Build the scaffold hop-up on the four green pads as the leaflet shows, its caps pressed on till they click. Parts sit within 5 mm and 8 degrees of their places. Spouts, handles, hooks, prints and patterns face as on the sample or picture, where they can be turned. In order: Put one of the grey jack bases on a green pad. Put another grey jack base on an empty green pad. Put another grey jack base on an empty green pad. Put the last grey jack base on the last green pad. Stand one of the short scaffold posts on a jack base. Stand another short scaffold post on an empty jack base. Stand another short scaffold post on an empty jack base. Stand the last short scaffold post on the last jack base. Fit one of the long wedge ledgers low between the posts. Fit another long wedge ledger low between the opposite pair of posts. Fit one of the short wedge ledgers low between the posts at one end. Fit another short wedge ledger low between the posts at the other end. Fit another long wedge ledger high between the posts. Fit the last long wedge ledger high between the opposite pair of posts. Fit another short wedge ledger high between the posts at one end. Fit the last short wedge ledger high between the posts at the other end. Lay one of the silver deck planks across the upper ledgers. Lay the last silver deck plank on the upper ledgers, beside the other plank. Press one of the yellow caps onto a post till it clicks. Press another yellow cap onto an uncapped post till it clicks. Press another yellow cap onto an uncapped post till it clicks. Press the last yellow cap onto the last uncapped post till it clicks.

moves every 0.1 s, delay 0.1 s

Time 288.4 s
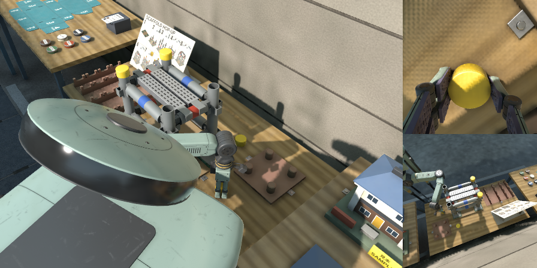C544 R521762452500600500511500599049e435689428

R500500500500500500490
hold
hold
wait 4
R500489500
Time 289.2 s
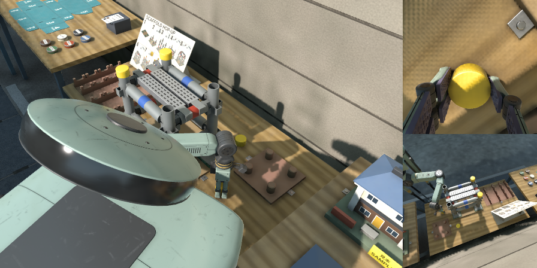C544 R521762452500600500511500599049e435689428

R499477501500500499500
R499463505
R499454509500500498500
R499450511499500498500e497483498
